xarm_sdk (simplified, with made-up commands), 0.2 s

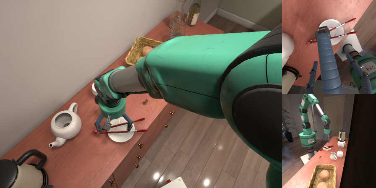R 565 118 143, 0 0 -100, 12 -99 0, 128. Camera 210 218 930, 47 -30 -83, -46 -89 6
arm.set_servo_cartesian([565.1, 117.8, 143.3, -179.9, 0.0, 7.1])
arm.set_gripper_position(849)

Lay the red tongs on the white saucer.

finish()
